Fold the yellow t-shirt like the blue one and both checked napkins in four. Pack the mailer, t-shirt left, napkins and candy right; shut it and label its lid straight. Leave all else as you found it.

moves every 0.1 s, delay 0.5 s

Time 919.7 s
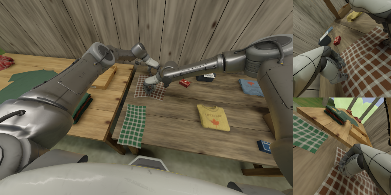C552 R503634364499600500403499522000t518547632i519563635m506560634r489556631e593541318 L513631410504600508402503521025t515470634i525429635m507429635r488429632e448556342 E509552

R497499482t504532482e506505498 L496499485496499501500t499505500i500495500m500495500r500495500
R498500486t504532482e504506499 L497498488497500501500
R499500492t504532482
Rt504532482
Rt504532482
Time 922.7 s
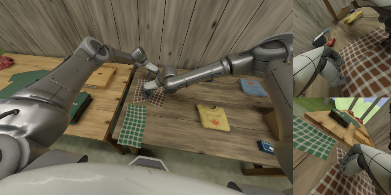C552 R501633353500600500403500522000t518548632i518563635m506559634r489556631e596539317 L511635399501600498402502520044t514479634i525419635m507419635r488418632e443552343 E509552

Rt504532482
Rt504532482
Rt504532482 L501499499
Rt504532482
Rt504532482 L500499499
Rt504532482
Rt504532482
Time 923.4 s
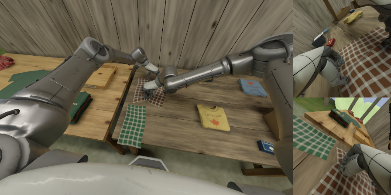C552 R501633353500600500403500522000t518548632i518563635m506559634r489556631e596539317 L512636399501600498402502520044t514479634i525419635m507419635r488418632e443552343 E509552

Rt504532482
Rt504532482 L500501498
Rt504532482 L500502498
Rt504532482 L499503498
Rt504532482 L499503498
Rt504532482
Rt504532482 Lt500501500
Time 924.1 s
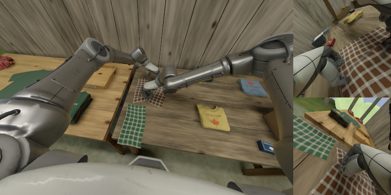C552 R501633353500600500403500522000t518548632i518563635m506559634r489556631e596539317 L512636399501600498402502520044t514479634i525419635m507419635r488418632e443552343 E509552

Rt504532482 L500503498
Rt504532482
Rt504532482
Rt504532482
Rt504532482 Lt500501501
Rt504532482
Rt504532482
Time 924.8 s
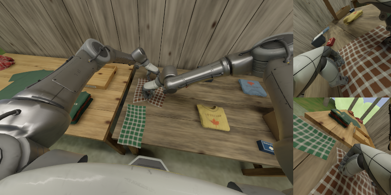C552 R502633353500600500403500522000t518548632i518563635m506559634r489556631e596539317 L512637400501600498402501520044t514479634i525419635m507419635r488418632e444553343 E509552

Rt504532482 Lt500500501i500501500m500501500r500502500
Rt504532482 Lt500497500r500504500
Rt504532482 Lt501492499i500504500m500502500r500506500
Rt504532482 Lt501483496i499509498m500504499r500505500
Rt504532482 L500503498t502474493i499513497m500507498
Rt504532482 Lt503469490i499516496m500510498r500503500
Rt504532482 Lt501483495i499510498r500504500
Rt504532482 L499501498t498499501i500503501r500505500
Rt504532482 L499502498t497507504i500500501m500501501r500506500
Rt504532482 Lt497509504i500499501r500505500
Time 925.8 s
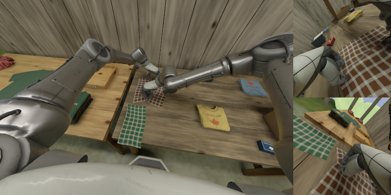C552 R502633353500600500403500522000t518548632i518563635m506559634r489556631e596539317 L512637400501600498402501520028t516469633i524427634m507423634r488425632e444553343 E509552

Rt504532482 Lt498508503i501498501m500500501r500504500
Rt504532482 Lt498507503i501497502m500500502
Rt504532482 L499503498i501496502
Rt504532482 Lt498508502i500495501m500498501r500499500
Rt504532482 Lt498512502i500493501m500496501r500494500
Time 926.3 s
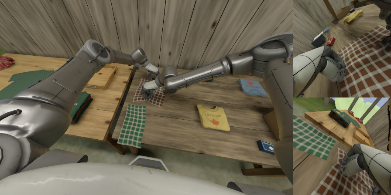C552 R502633353500600500403500522000t518548632i518563635m506559634r489556631e596539317 L512637400502600498402502520004t518454630i524436633m507431633r488432632e444554343 E509552

Rt504532482 Lt497515502i501491501m500494501r500491500
Rt504532482 L499503498t497515503i501491502m500493502r500492500
Rt504532482 Lt497515503i501491502m500493502
Rt504532482 Lt497514502i500493501m500495501
Rt504532482 Lt498514502i500494501m500496501
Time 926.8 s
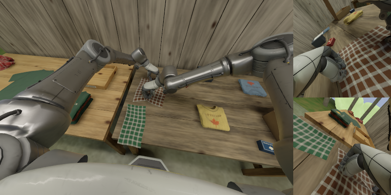C552 R502633353500600500403500522000t518548632i518563635m506559634r489556631e596539317 L512637400502600498402502520009t517458632i524435634m507432634r488434632e444554343 E509552

Rt504532482 L500503498i500498501m500498501r500502500
Rt504532482 Lt499502501i500501500m500499500r500503500
Rt504532482 Lt501491498i500506498m500503499r500505500
Rt504532482 Lt501483496i499509497m500505498
Rt504532482 Lt502480494i499510497m500506498
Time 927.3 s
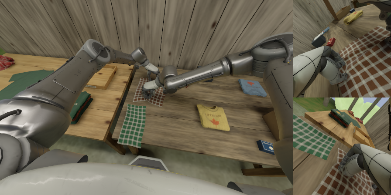C552 R502633353500600500403500522000t518548632i518563635m506559634r489556631e596539317 L512637400501600498402502520028t515469633i525425635m507426635r488425632e444554343 E509552

Rt504532482 L500502497t502477492i499512497m500507499
Rt504532482 Lt500486495r500502500
Rt504532482 L499501498t499495499i500504499r500503500
Rt504532482 L499502498t498501501i500502500r500504500
Rt504532482 Lt498505503i500500501m500501501r500504500
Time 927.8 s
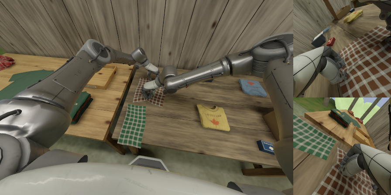C552 R502633353500600500403500522000t518548632i518563635m506559634r489556631e596539317 L512637400501600498402501520014t517461631i524432633m507429634r488430632e444553343 E509552

Rt504532482 L499503498t498508503i500499501m500500501
Rt504532482 Lt498508503i500497501r500502500
Rt504532482 Lt498506502i500497501m500499501
Rt504532482 Lt498506502r500499500
Rt504532482 Lt498508503i501496502m500499502r500497500
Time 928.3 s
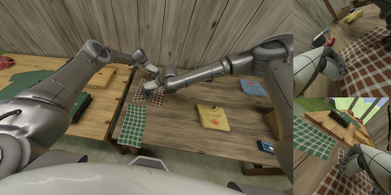C552 R502633353500600500403500522000t518548632i518563635m506559634r489556631e596539317 L512637400502600498402502520000t519451629i524437633m507434633r489434632e444554343 E509552

Rt504532482 Lt498511503i501495502m500498502r500496500
Rt504532482 Lt498509503r500498500
Rt504532482 L499504498t499505502i500498501m500499501r500501500
Rt504532482 L499503498t499499500i500501500m500501500r500505500
Rt504532482 Lt500495499i500504499
Rt504532482 Lt500495499m500502500
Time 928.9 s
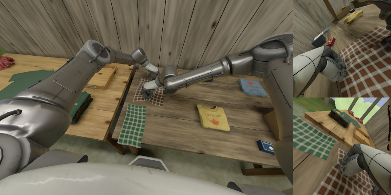C552 R502633353500600500403500522000t518548632i518563635m506559634r489556631e596539317 L512637400502600498402502520007t517457632i524436634m507434634r489434632e444554343 E509552

Rt504532482 Lt500491497i499505498m500503499
Rt504532482 Lt500491497i499505498m500503499r500501500
Rt504532482 Lt501487495i499507498m500504499
Rt504532482 Lt500487494i499508497m500504499
Rt504532482 L499503498t502479489i498513495m499506498r500501500
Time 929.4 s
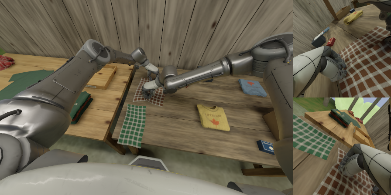C552 R502633353500600500403500522000t518548632i518563635m506559634r489556631e596539317 L512637400502600498402502520005t518457632i525437634m507434634r489437632e444554343 E509552

Rt504532482 Lt502478488i498515494m499506498r500502500
Rt504532482 Lt502476486i498516493m500505498
Rt504532482 L500503498t502476487i498518493m500504499r500502500
Rt504532482 L500503497t502476487m500504499
Rt504532482 Lt502476486r500502500
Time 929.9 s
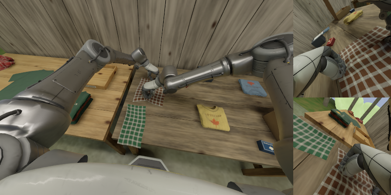C552 R501633353500600500403500522000t518548632i518563635m506559634r489556631e596539317 L512637400502600498402502520000t519449630i524440633m507440633r489438632e443554343 E509552

Rt504532482 Lt502476486i495519492m500504498r500502500
Rt504532482 Lt502476486m500504499
Rt504532482 L500503497t502477487m500504499r500502500
Rt504532482 Lt501481488i491515493m500503499
Rt504532482 L500499498500500500500t501483489i491515494r500502500
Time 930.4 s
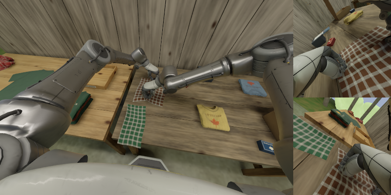C552 R502633353500600500403500522000t518548632i518563635m506559634r489556631e596539317 L512637400502600498402502520000t520446629i527440634m506445632r489441632e444554343 E509552

Rt504532482 L500499499t501483489m500502499
Rt504532482 Lt501483489i492519491
Rt504532482 Lt501482489m500502500
Rt504532482 Lt501481488i492521490r500501500
Rt504532482 Lt502480487i494523489
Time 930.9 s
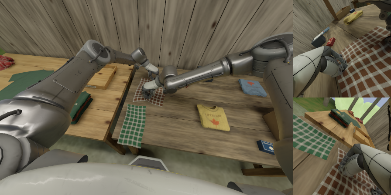C552 R502633353500600500403500522000t518548632i518563635m506559634r489556631e596539317 L512637400502600498402502520000t521438627i529443634m506449630r489444632e444554343 E509552

Rt504532482 Lt502480487i494525489m500502499
Rt504532482 Lt501480488
Rt504532482 Lt502480487
R500496499t504532482e498496501 L500498498t502480487r500501500e504503499
R500489499t504532482e498489501 L500491498t502479487i492524489e504495499
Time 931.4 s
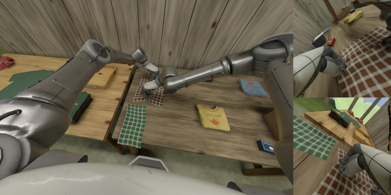C552 R502633353500600500403500522000t518548632i518563635m506559634r489556631e596539317 L512637400502600498402502520000t521439628i529439636m506450631r489445632e444554343 E509552

R500481498t504532482e498482501 L500481498t502480487e503487500
R500476497t504532482e498478501 L500475498t502480487e503484500
R499476498t504532482e497477501 L499475498t501480487e503484499
R499481498t504532482e497481502 L499480498t501480487e504487499
R500489498t504532482e497488502 L499489498t501484490i492521491m500501500r500498500e506494499
Rt504532482 Lt502492495i493516494m500499501
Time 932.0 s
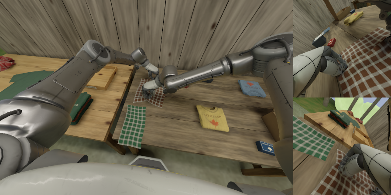C552 R502633353500600500403500522000t518548632i518563635m506559634r489556631e596539316 L512637399502600498402502520000t521439628i529439636m506450631r489447632e444555342 E509552

Rt504532482 Lt500499498i497514496m500497502
Rt504532482 Lt499507501i501511498m500495503
Rt504532482 Lt498513503i498505499m500493503
Rt504532482 L500497498i498503500
Rt504532482 L500498497t498509502i500501500r500499500
